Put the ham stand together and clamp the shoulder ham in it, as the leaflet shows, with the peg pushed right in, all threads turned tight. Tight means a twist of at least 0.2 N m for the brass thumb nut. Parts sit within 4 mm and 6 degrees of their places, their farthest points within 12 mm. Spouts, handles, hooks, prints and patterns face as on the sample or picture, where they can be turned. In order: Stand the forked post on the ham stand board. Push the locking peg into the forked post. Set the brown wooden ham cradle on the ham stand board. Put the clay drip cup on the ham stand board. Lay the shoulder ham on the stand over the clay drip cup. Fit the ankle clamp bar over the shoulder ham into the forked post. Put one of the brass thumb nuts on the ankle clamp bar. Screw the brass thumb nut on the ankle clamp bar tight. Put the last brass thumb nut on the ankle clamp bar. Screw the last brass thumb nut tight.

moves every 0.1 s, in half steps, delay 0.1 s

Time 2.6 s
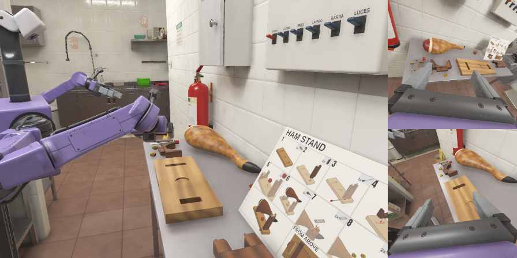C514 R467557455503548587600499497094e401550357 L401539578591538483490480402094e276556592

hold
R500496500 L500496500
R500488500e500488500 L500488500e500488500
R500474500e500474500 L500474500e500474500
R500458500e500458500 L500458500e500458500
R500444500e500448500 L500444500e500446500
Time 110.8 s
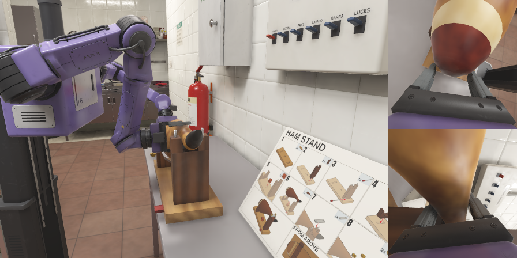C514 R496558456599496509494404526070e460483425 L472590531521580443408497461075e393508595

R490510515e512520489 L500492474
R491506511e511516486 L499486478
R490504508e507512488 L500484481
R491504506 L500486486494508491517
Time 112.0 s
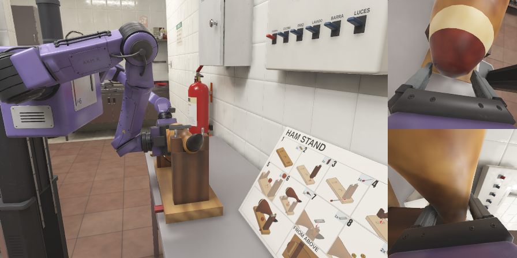C514 R497561457599496510493404527070e462487423 L472592530522576440406499465092e393509595

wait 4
L498496499
hold
hold
hold
L498498499
hold
hold
R494500499
R498500496502498501500
R499500494500500500500
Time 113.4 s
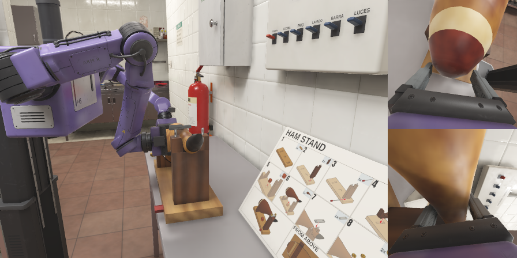C514 R497561457599496510493404527070e462487423 L471592530522576440406499465092e393509595

R503500492
hold
hold
hold
R499500497
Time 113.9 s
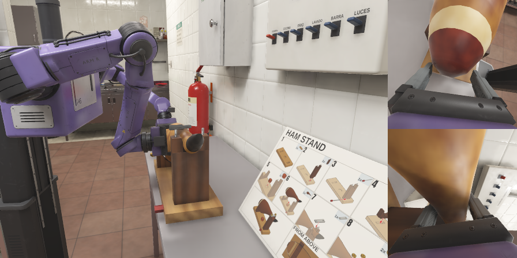C514 R497561457599496510494404527070e463487422 L471592531523576439406500465092e393509595

hold
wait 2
R500500500
hold
hold
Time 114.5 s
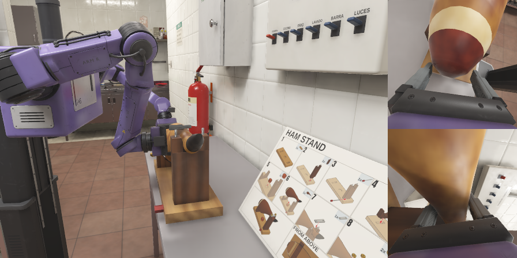C514 R497561457599496510494404527070e462487422 L471592530522576440406500465092e393509595

hold
R500500500500500500518 L500498500
L498490503
L497482508
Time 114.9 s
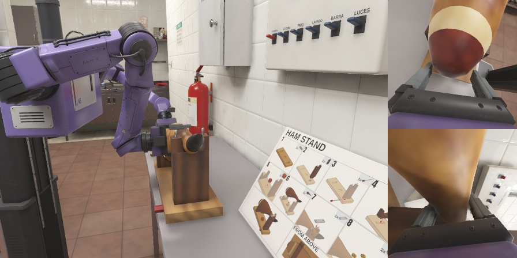C514 R497561457599496510494404527073e462487422 L471592530522576440406500465092e393509595

Re510514480 L497482508
Re522528450
Re531544425
Re531554413
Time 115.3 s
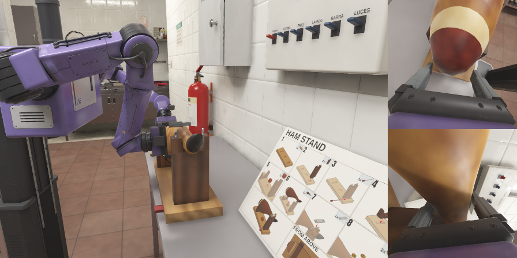C514 R496561457599496510494404527088e464489420 L471590531523576440406500465092e391508595

Re527562408
Re521572407
Re513578407
Re505588402 Le500498500
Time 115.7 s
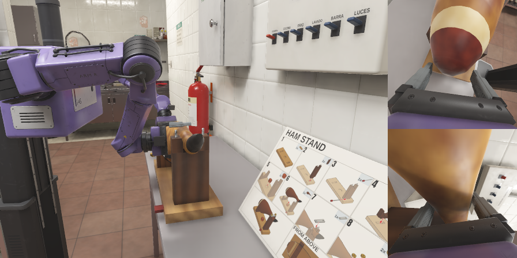C514 R497561457599497510494404527088e468498406 L471589531522576440406500465092e391508595

Re495596398
Re485604396 L500500500
Re473608403
Re464608411
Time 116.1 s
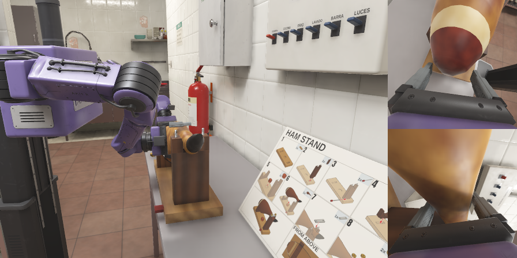C514 R497561457599497510494404527088e468512390 L471590531522576440406500465092e391508595

Re453610421
Re445608430
Re437606439
R494500494e441586451 L499488506
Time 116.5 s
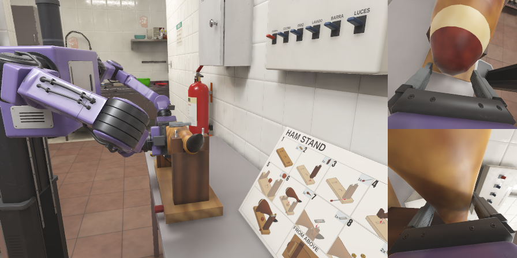C514 R497561457599497509494404527088e462529377 L471590531522576440406499465092e391508595

R488500490e456556465 L496468514
R468500487e470534476 L495456523
R443502486501498498500e476528482 L493456522
R426502487503498499500e474530486 L495466516
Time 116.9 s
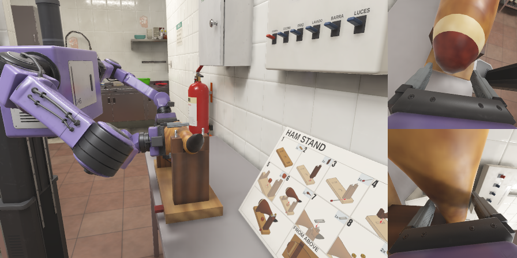C514 R494561455599496510494404527088e454540371 L471585534523576440406500465092e389506595

R420502488
R434500489 L500490504
R455502493502500501500
R476500497
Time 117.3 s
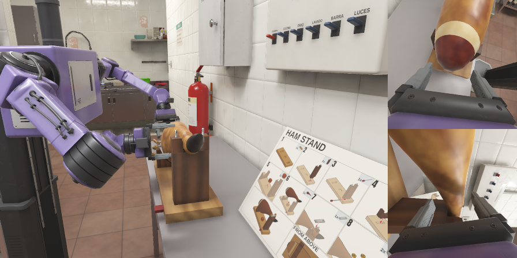C514 R482562454599496511494404526088e450545369 L470582535522576440406500465092e386505595

hold
hold
R498500499
hold
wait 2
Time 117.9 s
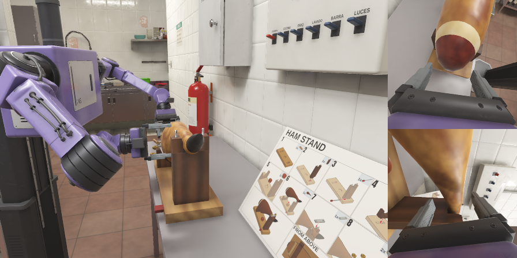C514 R480562453599497511494403525088e448547368 L470582535522576440406500465092e386505595

hold
hold
L500502500
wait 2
R506500501
R512500503
R525498506
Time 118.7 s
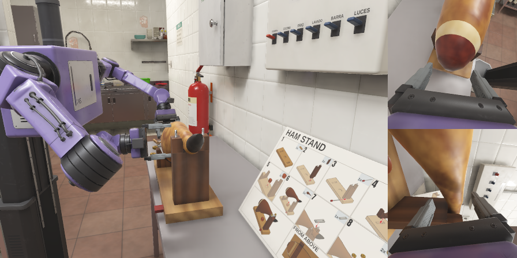C514 R480562453599497511494403525088e448547368 L470582535522576440406500465092e387505595

R537498509
R551498513
R559498516
R560496514
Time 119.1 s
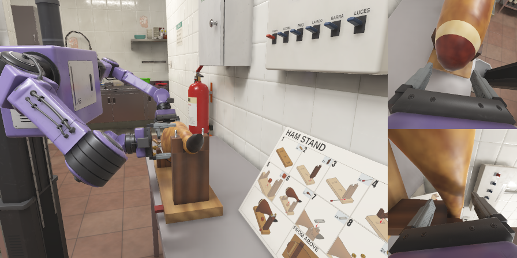C514 R485562454599496511494403525088e451544369 L470582535522576440406500465092e387505595

R554496512
R541498509
R526498507
R514500504
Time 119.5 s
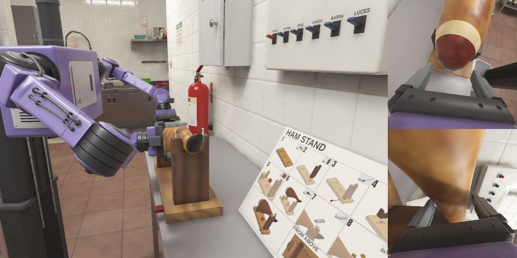C514 R494561457599496510494403525088e454540371 L470582535522576440406500465092e386505595

hold
hold
hold
R501500498
R501500498500500500460
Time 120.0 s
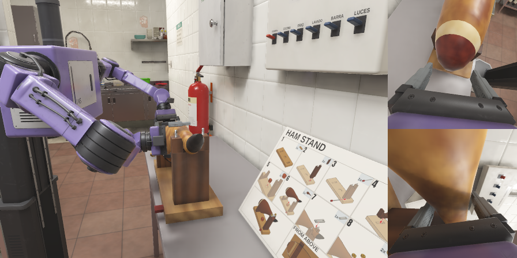C514 R496561457599496511494403525088e455540372 L470582535522576440406500465092e386505595

R500500500500500500460
R500500500500500500460
R500498500502500501490
R500496500502500501490 L501498498
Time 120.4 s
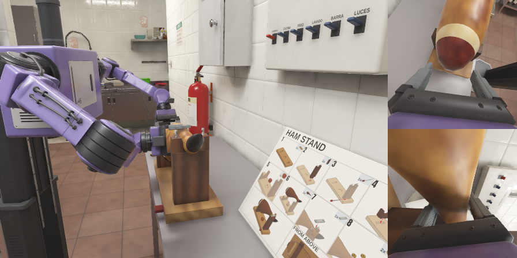C514 R496561457599497511494404526072e455540372 L470582535522576439406499465092e386505595

R501496498502500501490
R501496498502500501490
R502496497
R501496494
R503496492
R504496490
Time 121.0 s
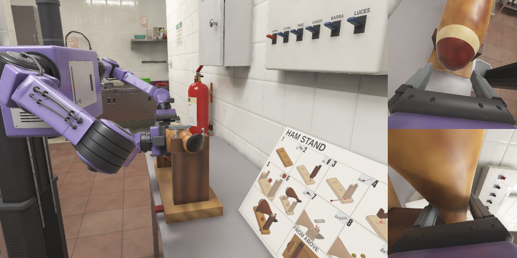C514 R496561457599497511494404526072e455539372 L470582536522576439406499465092e387505595

R503496488
hold
R503496488
R504496490502500501500
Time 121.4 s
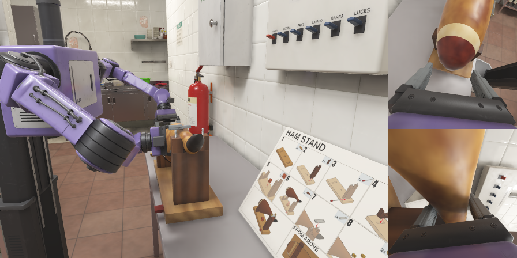C514 R496561457599497511494404526072e455539371 L470582536522576439406499465092e387505595

hold
hold
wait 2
R503496492502500501516
hold
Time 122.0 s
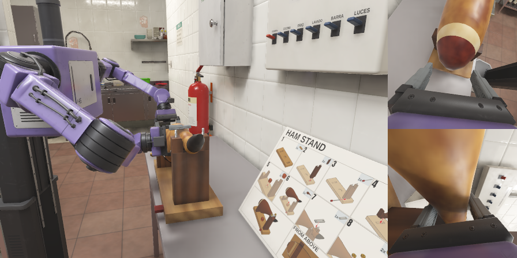C514 R496561457599497511494404526072e455539371 L470582536522576439406499465092e387505595

R499500494
hold
hold
R496500500 L499500502
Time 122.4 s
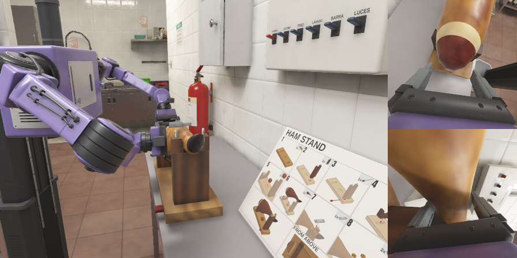C514 R497561455599497511494403525088e455538370 L470582535522576440406500465092e387505595

R488500497
R470500491502500501500
R453500489
R436502486e477530488
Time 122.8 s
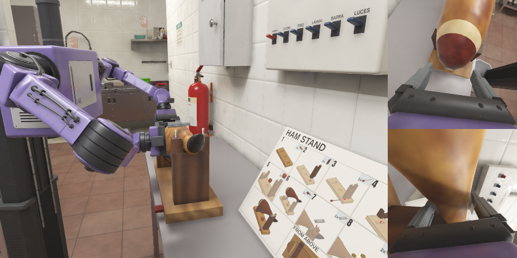C514 R495561455599497511494403525088e454539370 L470582535522576440406499465092e387505595

R427500485501502498500
R433500486
R448498489
R469500493
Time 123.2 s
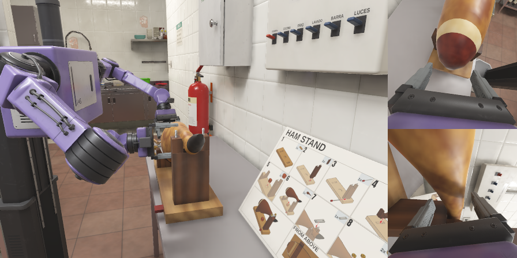C514 R485561453599497511495403525088e451544368 L470582535522576440406500465092e386505595

hold
R494502499
hold
hold
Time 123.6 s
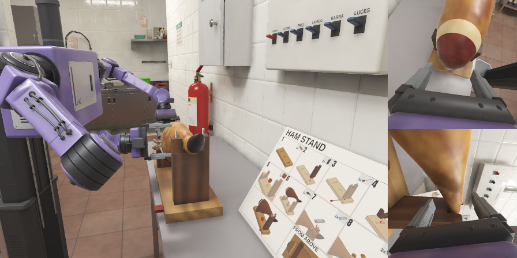C514 R481561452599497510494403525088e449546367 L470582535522576440406500465092e386505595

hold
L499502506502496501500
L499504513501492503460
L495506527501482506460
L493510541504472509460
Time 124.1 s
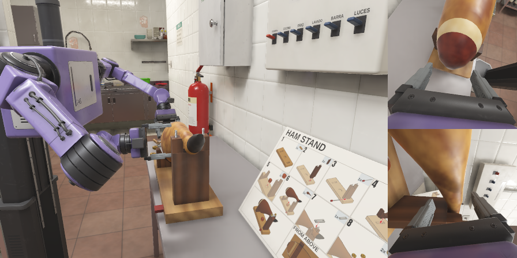C514 R481561452599497510494403525088e449546367 L470582536523577440407499463090e386505595

L491512556505462510483
L488516564506456513500
L487518570506454513500
L486518571507452516500
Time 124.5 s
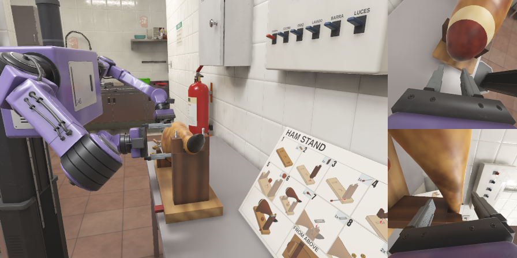C514 R481561452599497510494403525088e449546367 L469584544529579446415496447042e382502595

R500500500502500501500 L487518574507452516500
L487518574507450516500e481474493
L485518573507450516500
L487518574507450516500
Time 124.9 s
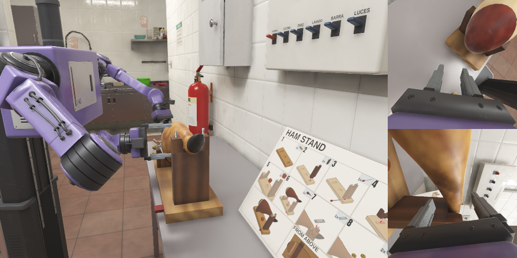C514 R481561452599497510494403524088e449546367 L467587555535584457432491427042e377499593

L485518573507452516500
L485518573507452516500
L484516575508452514500
L484516575508452514500
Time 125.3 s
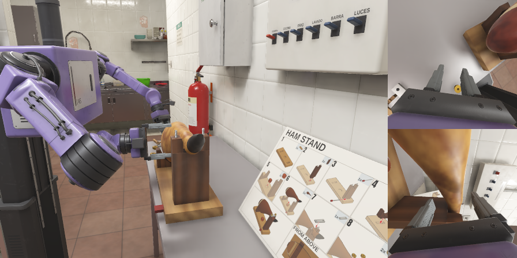C514 R481561452599497510495403524088e449546368 L465590567537588470455489411042e375496593

L482516574508450514500
L482518574507450516500
L482518574507450516500e507492500
L482518574507452516500
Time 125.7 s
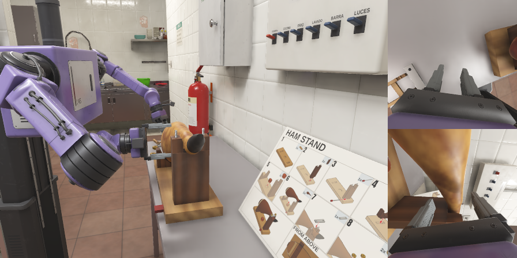C514 R481561452599497510495403524088e449546368 L462592578536592483481490402042e373495592

L483518572507452516500
L482518574507452516500
L480516573507450516500
L480516573507452516500
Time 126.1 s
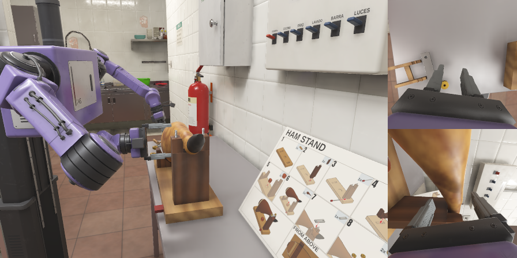C514 R481561452599497510495403524088e449546368 L460595590531595495508492401042e375494592

L481514568508454514500
L482514559506460513500
L486510545505468510500
L490506531503478507500
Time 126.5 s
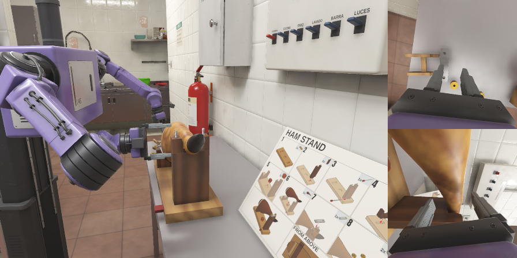C514 R481561452599497510495403524088e449546368 L457598601523597505533497406042e376495593

L494504517502486504500
hold
hold
hold
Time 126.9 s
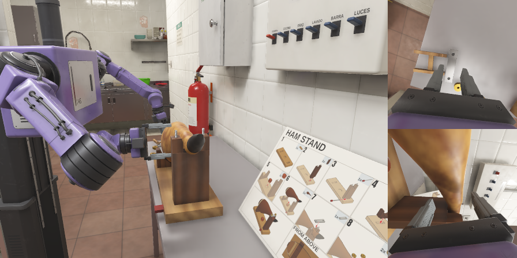C514 R481561452599497510495403524088e449546368 L456599605519598509543500410042e377496593

L500500500
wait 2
L500504500
L502512501
L502524501
L502538501
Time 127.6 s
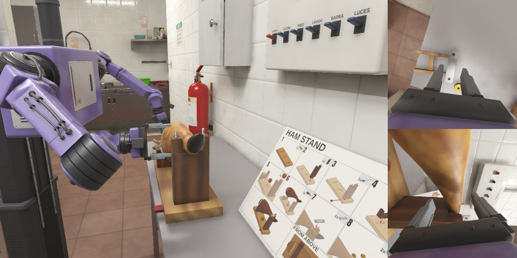C514 R481561452599497510495403524088e449546368 L456600605519598509543500410042e378496593

L502552501
L502560504
L503560502
L502554504500502500500
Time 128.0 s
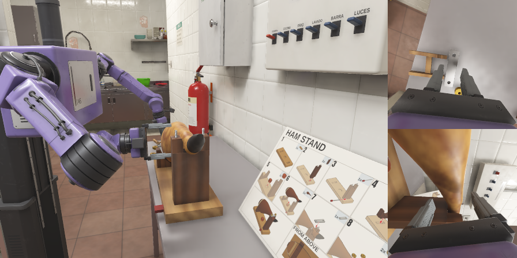C514 R481561452599497510495403524088e449546368 L456607605519598509543500410042e381500594

L502542504
L502528501
L500516500
hold
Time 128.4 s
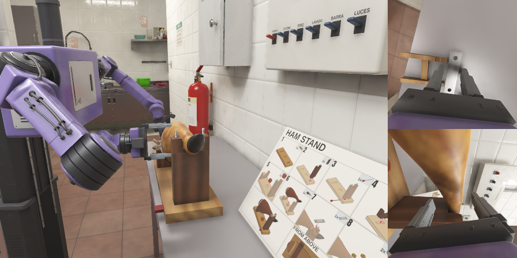C514 R481561452599497510495403524088e449546368 L456614606519598509543500409042e385503595

hold
hold
L500500500500500500480
hold
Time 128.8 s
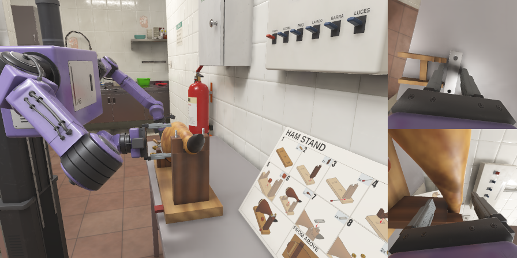C514 R481561452599497510495403524088e449546368 L456615606519598509542500409042e385504595

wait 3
L500500500500500500493
hold
hold
R499502497502500501500 L500492500
R496506495505502503500 L500482500
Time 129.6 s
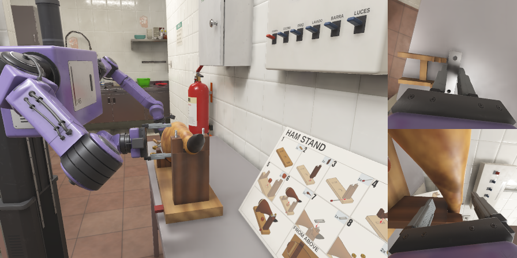C514 R481561452599497510495403524088e449546368 L456615606519598508542500409027e385504595

R494512491510504504500 L501464498e488480497
R490516489513506506500 L503446492e482472496
R491516487513508506500 L506430475
R492514490510506506500 L510418457502502501500
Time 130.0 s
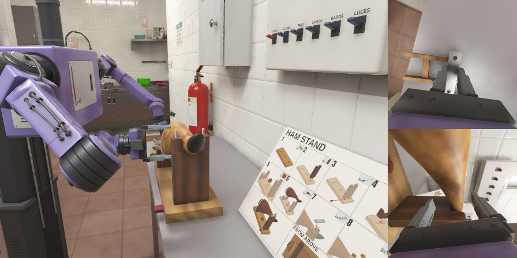C514 R480563451600499508497402519088e448547367 L456610606519598509543500410027e383502595

R495510492 L519414432
R498506496503502502500 L525414412502504501500
L530416399502504501500
L531418390502506501500e498490499
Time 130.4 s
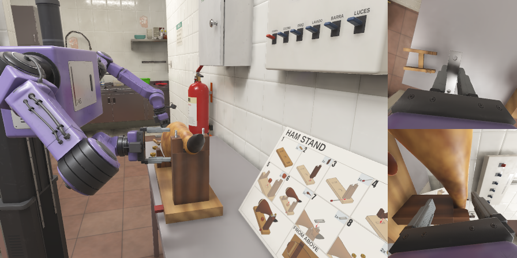C514 R479564450600501506500401516088e447548368 L459597595519598509541501409027e379497594

L532418388500506500500e509496501
L533418384500506500500
L534420382500506500500
L533422379
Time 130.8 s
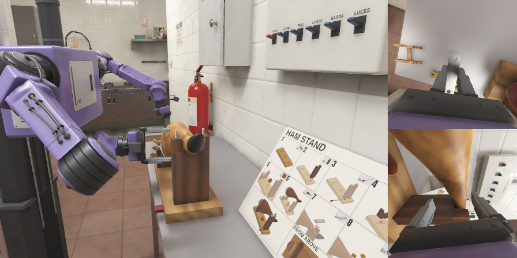C514 R479565450600501506500401516088e447548368 L464585580519598509539501408027e380496594

L533424379500506500500
L533426379
L533428379500506500500
L533430379
